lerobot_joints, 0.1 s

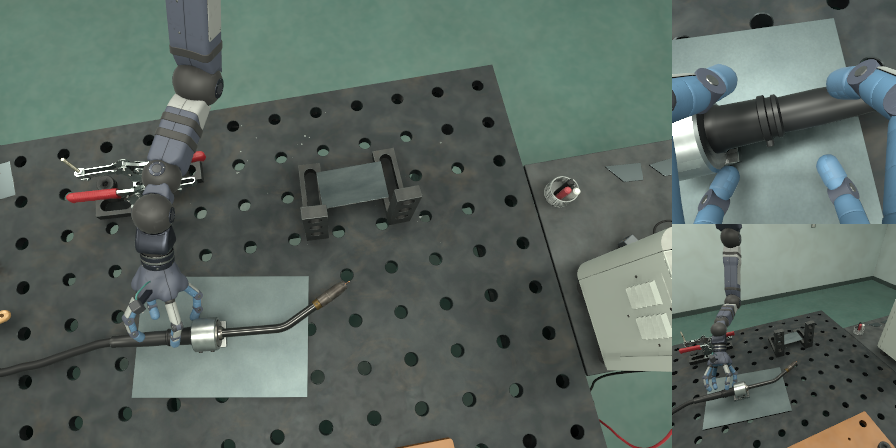R joints 28 22 76 -12 -50 139, 556 -243 73, 70 -22 -68, -68 -49 -54, 82, tips 0 -51 147, 47 0 147, 0 47 147, -62 0 145. Torso joints 469. Base. Camera 696 78 1108, -26 5 -96, 20 98 0
{"j1.pos": 28.1, "j2.pos": 21.6, "j3.pos": 75.9, "j4.pos": -11.8, "j5.pos": -50.1, "j6.pos": 139.4, "grip.pos": 54, "thumb_x.pos": 0.0, "thumb_y.pos": -50.6, "thumb_z.pos": 146.8, "index_x.pos": 47.2, "index_y.pos": -0.1, "index_z.pos": 146.7, "middle_x.pos": -0.1, "middle_y.pos": 47.1, "middle_z.pos": 146.8, "ring_x.pos": -61.8, "ring_y.pos": 0.3, "ring_z.pos": 145.1, "t1.pos": 469.0, "forward.pos": 0.0, "left.pos": 0.0, "turn_left.pos": 0.0}

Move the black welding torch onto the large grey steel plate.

{"j1.pos": 26.4, "j2.pos": 17.1, "j3.pos": 88.8, "j4.pos": -7.4, "j5.pos": -57.0, "j6.pos": 138.9, "grip.pos": 68, "thumb_x.pos": 0.0, "thumb_y.pos": -61.6, "thumb_z.pos": 146.9, "index_x.pos": 59.2, "index_y.pos": -0.1, "index_z.pos": 146.7, "middle_x.pos": -0.1, "middle_y.pos": 59.1, "middle_z.pos": 146.8, "ring_x.pos": -76.8, "ring_y.pos": -3.7, "ring_z.pos": 143.1, "t1.pos": 469.1, "forward.pos": 0.0, "left.pos": 0.0, "turn_left.pos": 0.0}
